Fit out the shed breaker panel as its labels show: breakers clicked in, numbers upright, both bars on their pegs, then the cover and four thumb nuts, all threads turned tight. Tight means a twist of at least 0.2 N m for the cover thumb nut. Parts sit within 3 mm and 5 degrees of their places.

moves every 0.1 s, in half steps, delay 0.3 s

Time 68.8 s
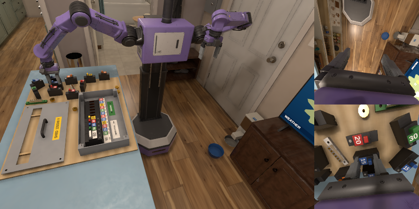C541 R350672477500600500405500469039e413563473 L589611489500600500595500531094e650567546

R500444500
R500400500
R505372497e552446489
R526370479e569444480
R549390457e582446472
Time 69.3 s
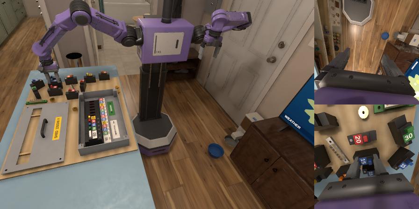C541 R349667477500600500405500469039e415561473 L589611489500600500595500531094e650567546

R579430429
R600466410
R613492401501498498500
R616500398
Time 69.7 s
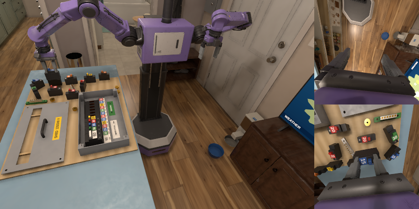C541 R355646473499600500405499469039e426551471 L589611489500600500595500531094e650567546

R616500398
R616500398
R617500396
R619502397
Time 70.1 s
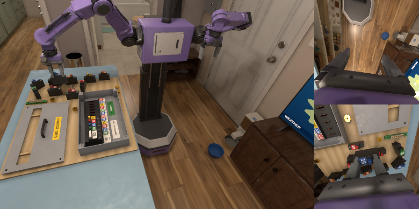C541 R373644456500600501405500469039e442545465 L589611489500600500595500531094e650567546

R619500397
R618500399
R616500398498498499500
R616502398
